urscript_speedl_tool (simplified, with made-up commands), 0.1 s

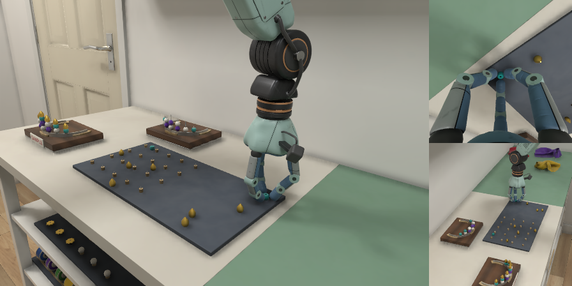R 107 280 500, 1 100 1, -96 1 29, 14, tips 0 -15 146, 13 8 146, -13 8 146. Base. Camera 303, 1 35 94, 100 -4 0

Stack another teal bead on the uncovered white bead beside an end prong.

speedl(in_tool([0.000, 0.000, 0.000, 0.00, 0.00, 0.00]), a=5)
rq_move(243)
set_thumb([0.000, 0.000, 0.000])
set_index([0.000, 0.000, 0.000])
set_middle([0.000, 0.000, 0.000])
set_base([0.000, 0.000, 0.00])
